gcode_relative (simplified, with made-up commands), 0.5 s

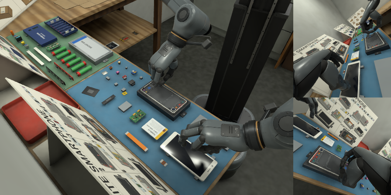R 412 -198 57, 1 0 -100, 91 -41 1, 0, tips 17 36 108, 25 54 110, 6 44 71, -13 41 63. L 596 -2 74, 10 -33 -94, -25 91 -34, 60, tips 17 -8 124, 27 -84 125, 6 -85 124, -13 -41 67. Camera 934 34 604, -58 -33 -74, -49 87 -1

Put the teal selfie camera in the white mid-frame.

T1 G91 G1 X20.1 Y74.5 Z-13.1
T2 G91 G1 X0.0 Y0.0 Z0.0 A0.0 B0.0 C0.0 S60.4
